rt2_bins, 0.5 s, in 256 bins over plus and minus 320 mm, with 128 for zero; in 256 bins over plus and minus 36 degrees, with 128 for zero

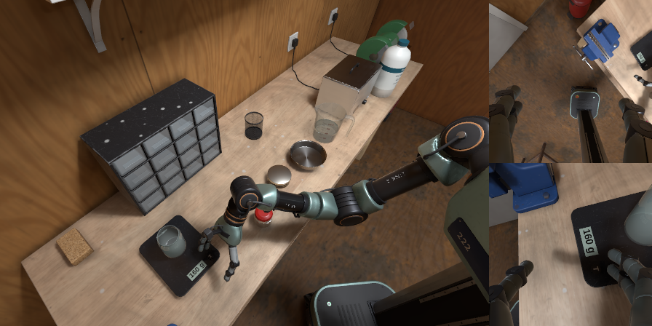R 658 -154 74, 41 42 -81, 58 -80 -13, 100, tips 0 -59 146, 12 58 147, -12 58 147. L 659 238 433, -1 0 -100, 0 -100 0, 126, tips 0 75 145, 12 -74 147, -12 -74 147. Camera 589 82 793, -5 -63 -77, -100 8 -1

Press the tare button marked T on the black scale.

0 126 134 119 133 128 124 52 128 128 128 128 128 128 128 128 128 128 128 128 128 128 128 0 128 128 128 128 128 128 128 128 128
